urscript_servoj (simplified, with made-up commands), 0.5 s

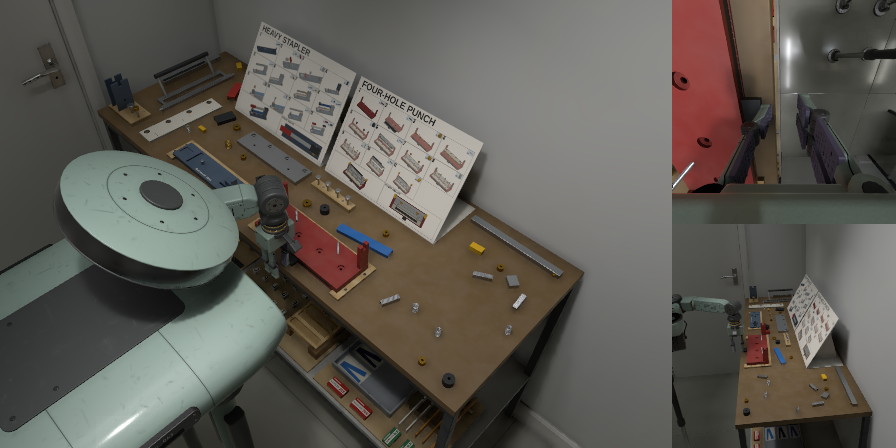R joints -106 97 82 134 80 91 62, 494 214 25, 0 0 -100, -100 0 0, 33. Torso joints 615. Base. Camera -78 -570 1201, 48 49 -73, 71 -70 0
servoj([-1.8501, 1.6853, 1.4397, 2.3318, 1.3956, 1.5884, 1.0839])
rq_move(185)
set_torso([0.615])
set_base([0.000, 0.000, 0.0000])

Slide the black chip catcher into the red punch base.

servoj([-1.8708, 1.7011, 1.3953, 2.3391, 1.3555, 1.6041, 1.0912])
rq_move(184)
